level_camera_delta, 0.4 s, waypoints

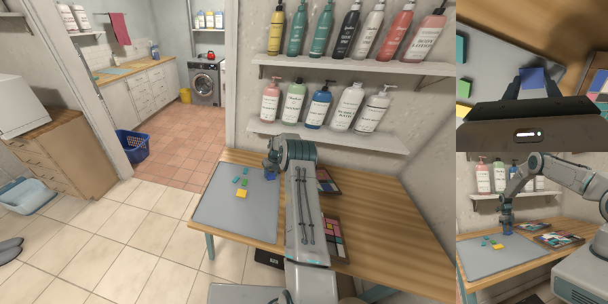R 246 726 697, 0 100 0, 98 0 19, 49. Base. Camera 749, 0 62 78, 100 0 0

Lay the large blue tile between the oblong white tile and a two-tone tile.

R514470465500503500495 B500500500
